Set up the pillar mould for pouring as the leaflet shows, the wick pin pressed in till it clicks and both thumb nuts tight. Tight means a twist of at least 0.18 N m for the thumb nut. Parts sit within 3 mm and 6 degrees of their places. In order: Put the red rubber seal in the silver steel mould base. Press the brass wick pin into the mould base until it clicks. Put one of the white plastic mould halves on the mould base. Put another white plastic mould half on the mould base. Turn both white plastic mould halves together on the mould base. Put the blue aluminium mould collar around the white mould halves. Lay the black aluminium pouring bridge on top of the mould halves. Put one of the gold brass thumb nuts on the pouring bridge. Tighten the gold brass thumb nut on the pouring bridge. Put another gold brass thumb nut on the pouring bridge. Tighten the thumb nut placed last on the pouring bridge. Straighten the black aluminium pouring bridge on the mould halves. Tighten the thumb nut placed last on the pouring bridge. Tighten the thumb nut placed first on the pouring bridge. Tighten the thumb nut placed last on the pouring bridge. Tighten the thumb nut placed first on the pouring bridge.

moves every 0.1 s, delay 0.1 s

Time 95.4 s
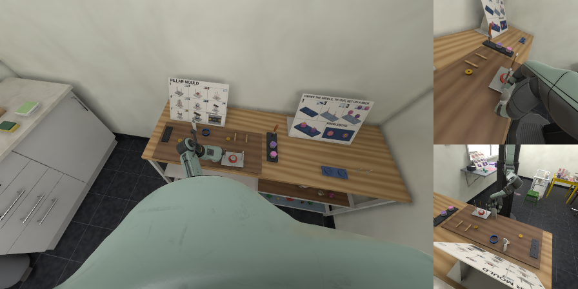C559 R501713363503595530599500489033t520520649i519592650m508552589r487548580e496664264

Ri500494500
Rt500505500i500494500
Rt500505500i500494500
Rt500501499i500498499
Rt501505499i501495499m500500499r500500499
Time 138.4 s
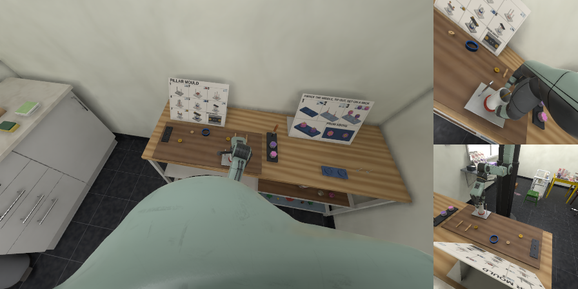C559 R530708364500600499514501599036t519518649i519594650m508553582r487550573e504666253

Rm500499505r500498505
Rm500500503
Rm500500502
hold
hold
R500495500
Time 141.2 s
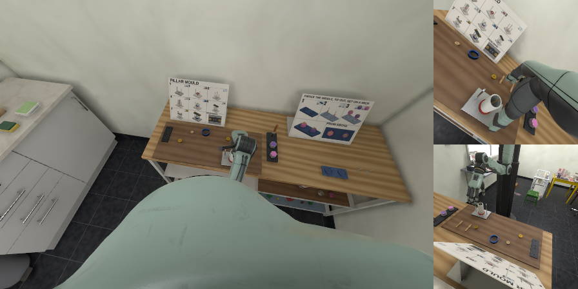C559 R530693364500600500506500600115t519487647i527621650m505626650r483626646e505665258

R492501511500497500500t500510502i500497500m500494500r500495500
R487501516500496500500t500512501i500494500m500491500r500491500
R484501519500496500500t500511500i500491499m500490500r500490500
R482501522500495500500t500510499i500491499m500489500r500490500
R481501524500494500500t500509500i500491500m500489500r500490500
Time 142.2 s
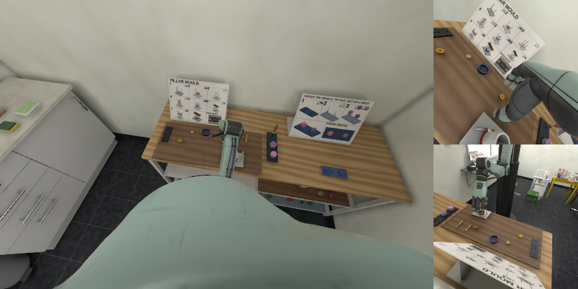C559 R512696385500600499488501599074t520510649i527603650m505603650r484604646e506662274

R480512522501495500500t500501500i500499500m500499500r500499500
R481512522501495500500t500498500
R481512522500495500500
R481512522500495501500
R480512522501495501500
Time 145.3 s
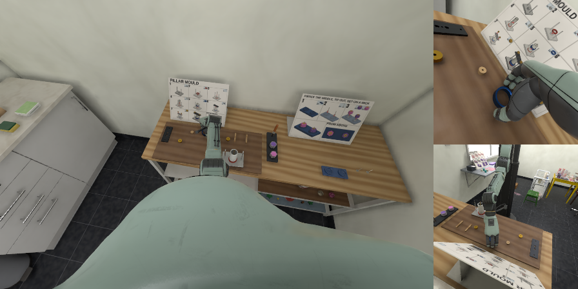C559 R483729418500600499464501593072t520511649i527602650m505601650r484602646e500645309

hold
Rt500502500i500499500m500498500r500498500
Rt500505500i500495500m500495500r500495500
Rt500508500i500492500m500491500r500492500
R500500500t500510500i500490500m500494500r500490500
Rt500504500i500495500m500495500r500495500
Rt500503500i500495500m500496500r500496500
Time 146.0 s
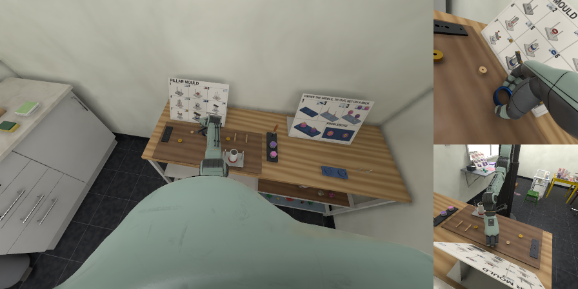C559 R483729418500600500464500593054t520520649i527593650m505593650r484593646e500645309

Ri500498500m500499500r500496500
Rt500508499i500495499m500498499
Rt501514498i500493499m500497499
Rt501514498
Rt501515498i500490499m500494499r500498500
R500500500t501515498r500497500
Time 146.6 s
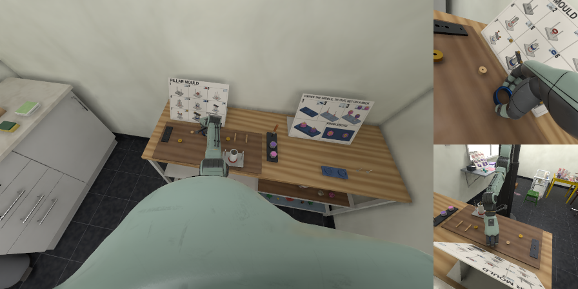C559 R483729418500600500464500593051t520521649i527591650m505592650r484588646e500645309

hold
hold
R500497500t501513498i500491499m500495499
R500494500t501512498i500492499
R500494500t501511498m500496499
R500495499i499493499
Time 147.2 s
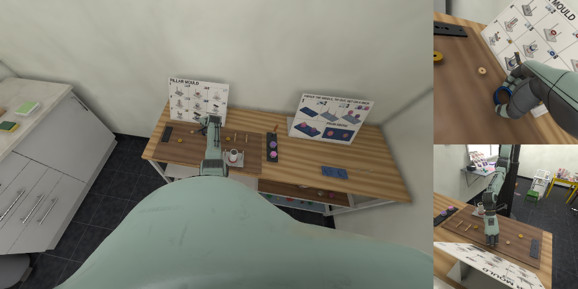C559 R483728418500600500464500593051t520521649i528591650m505591650r484585646e500646308

R500496499t501511499
hold
hold
hold
R501494499
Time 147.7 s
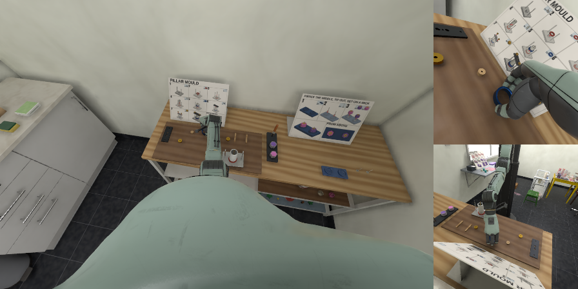C559 R483726418500600500464500593051t520521649i527591650m505591650r484585646e501646308

R502488498i500493499
R504482497t500510499
R505477496
R505475495
R506475494
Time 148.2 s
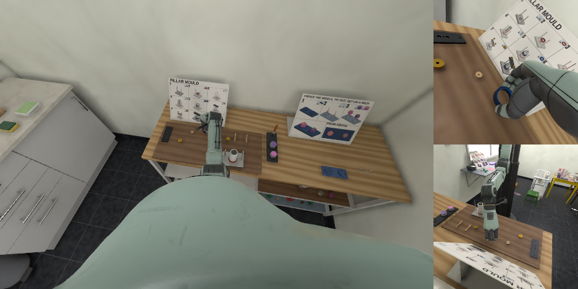C559 R485717416500600500465500593051t519520649i527591650m505591650r484585646e501649304

R509477492
R513481488499499500500
R517485485499498500500
R520488483500497500500
R520490482
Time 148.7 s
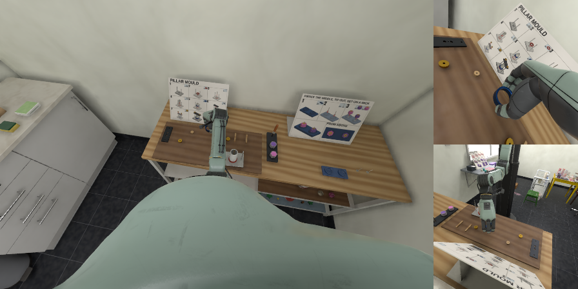C559 R492707410500600500463500593051t519520649i527591650m505591650r484585646e504653298

R519490482499498501500
R519490482499497500500
R521490481499498500500
R521490481499498500500
R520491481499498500500
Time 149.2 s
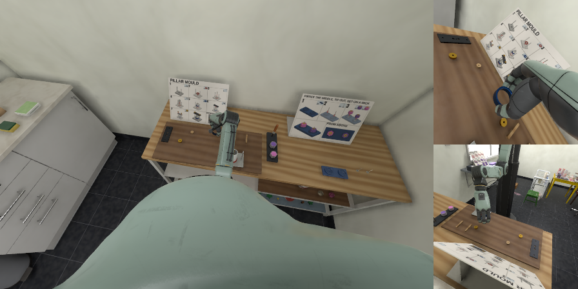C559 R503701399500600500459500591051t519520649i527591650m505591650r484585646e508657290

R520491482499498500500
R521491482499498501500
R521490482499498501500
R521490482499498500500
R520492481499498500500
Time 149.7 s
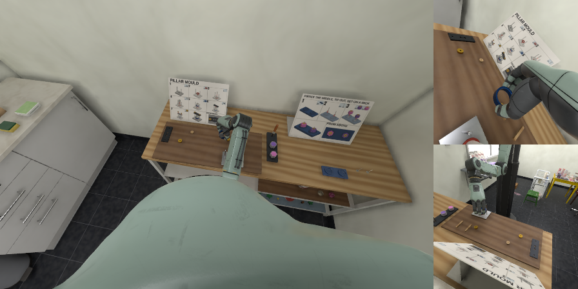C559 R515695389499600500455500590051t519520649i527591650m505591650r484585646e511659284

R518493480499498500500
R515495478
R513497475
R512499473t502510499i500494499m500497500
R511500473
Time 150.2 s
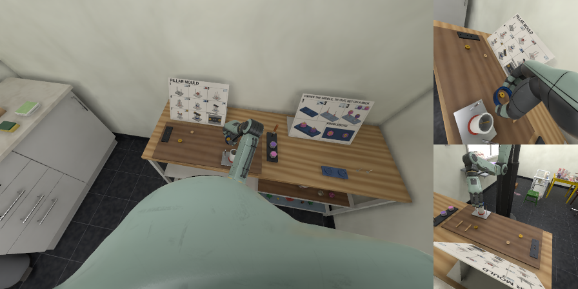C559 R523692377499600499454500589051t519520649i527591650m505591650r484585646e513661277

R510501475
R509501478
R507501483
R505501488
R503501494t500510498
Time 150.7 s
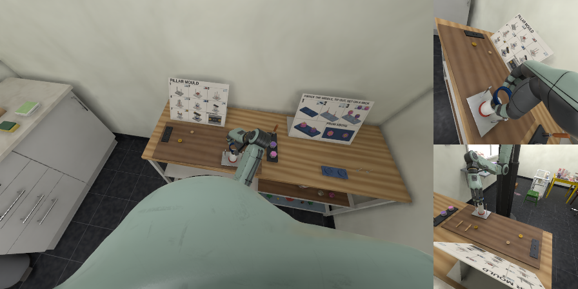C559 R528693365499600499454500589051t520520649i527591650m505591650r484585646e512663268

hold
hold
hold
R500501500t501512499i500493499m500496499
R500504499i500492499
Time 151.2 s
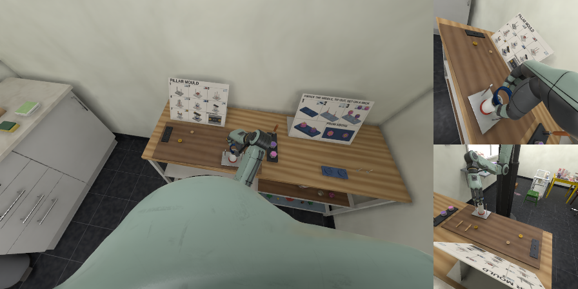C559 R529693364499600499454500589051t520521648i527591650m505591650r484585646e512664267

R500506499
R500508500
R500509500
R500510500t500510499i499493499
R500509500i499494499
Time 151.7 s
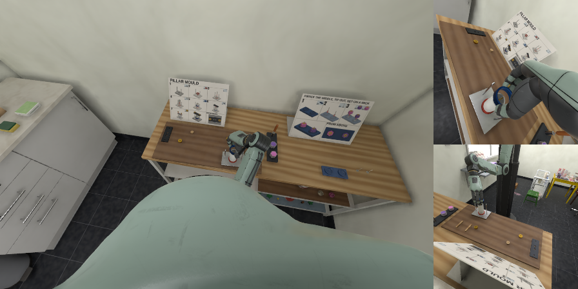C559 R529697363499600499454501589051t520521649i527591650m505591650r484585646e511664266

R500508500t500509499m501497499
R500507500
R500505500
R500502500
Rt501511498
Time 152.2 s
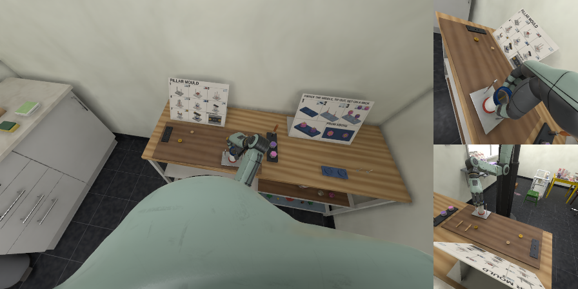C559 R529701364499600499454501589051t520520649i527591650m506591650r484585646e511664265

hold
hold
R499500500501500499500t500512499i500492499m500496499
R499501500t501513498m500495499
R499502500500500499500
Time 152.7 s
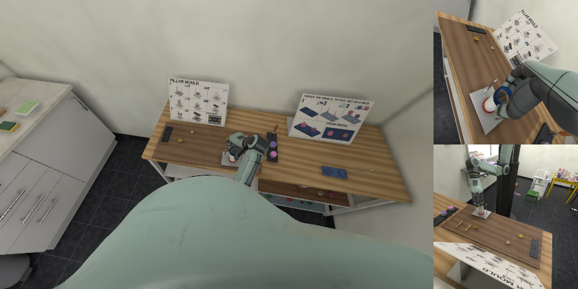C559 R529701364500600500454500589051t520521649i527591650m506591650r484585646e510664264

R500503500
R500504500t501512498
R500505500
R500505500
R500505500
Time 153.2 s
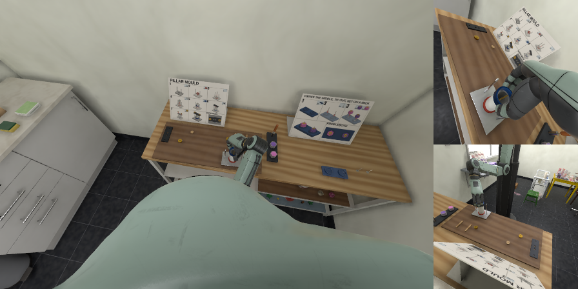C559 R529704364500600499454501589051t520521648i527591650m505591650r484585646e510664264

R500505500
R501506499
R500507499
R500507500
R500508500
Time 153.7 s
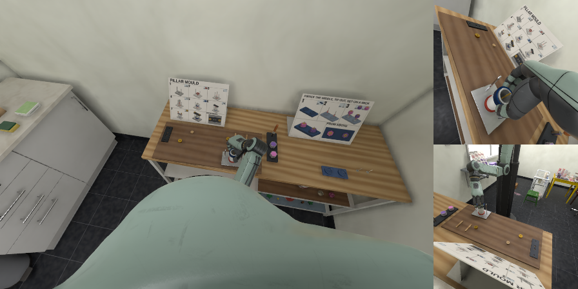C559 R529707363500600499454501589051t520521648i527591650m505591650r484585646e510664263

R500509500
R500509500
R500508500
R500508500
R500508500
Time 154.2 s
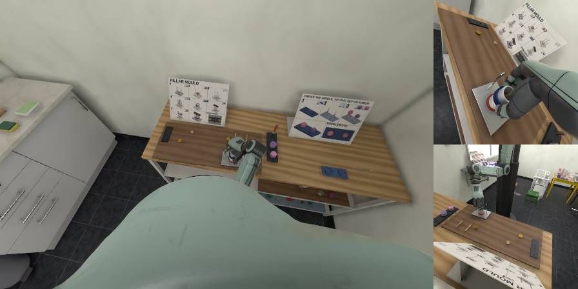C559 R529712364500600499454501589051t520521648i527591650m505591650r484585646e509665263

R500508500
R500508500
R500507500
R500505500
R500503499
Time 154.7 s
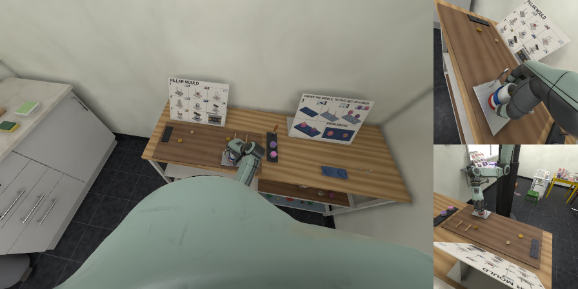C559 R529716364500600499454501589051t520521648i527591650m505591650r484585646e509665262

hold
hold
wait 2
R500502500
R500504500
R500505500
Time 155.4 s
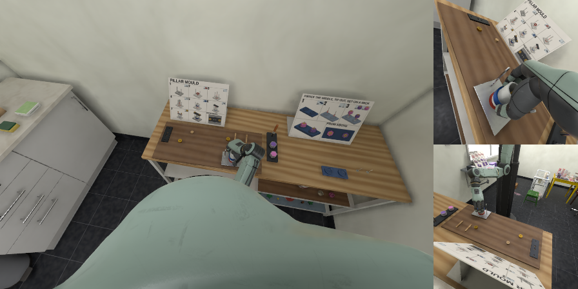C559 R529717363500600499454501589051t520521648i527591650m505591650r484585646e509665262

R500506500
R500507500
R500507500
R500506500
R500504500
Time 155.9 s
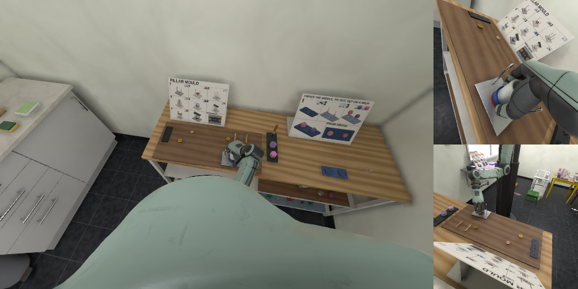C559 R529721363500600499454501589051t520521648i527591650m505591650r484585646e509665262

R500503500
R500503500
hold
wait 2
R499500500
R499501500
